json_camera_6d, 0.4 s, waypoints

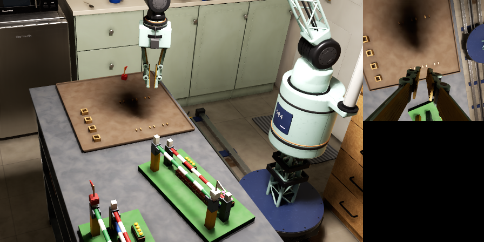R -117 -158 1778, -8 82 56, 99 3 10, 18. Base. Camera 1122, 9 -81 -58
{"arm": {"position": [-0.117, -0.158, 1.778], "rotation": [-0.064, -0.566, 0.822, 0.995, 0.032, 0.099], "gripper": 0.018}, "base": [0.000, 0.000, 0.000]}

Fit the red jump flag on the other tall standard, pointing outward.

{"arm": {"position": [-0.175, -0.211, 1.909], "rotation": [0.082, -0.570, 0.818, 0.992, 0.126, -0.012], "gripper": 0.018}, "base": [0.000, 0.000, 0.000]}
